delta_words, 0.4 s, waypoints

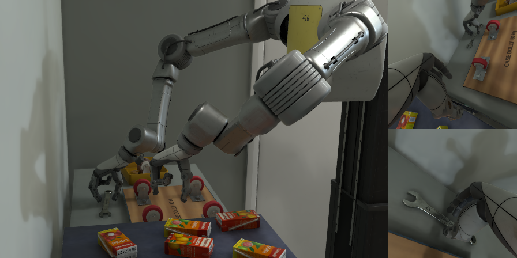R -278 617 1546, -5 100 7, -99 -4 -11, 32, tips 14 25 134, 25 73 136, 7 73 135, -11 43 71. L -52 464 1195, 0 100 0, 88 0 -47, 45, tips 12 -9 133, 16 -94 134, 7 -47 80, -11 -44 71. Base. Camera 1445, 0 24 97, 100 -2 0

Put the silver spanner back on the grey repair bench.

R right 24 up 61 away 19 tipnear 2 ccw 2 tipright 1 open 5t499497500i500505500m500506501r500500499 L right 0t500499500i500500500m500500499r500500500 B500500500
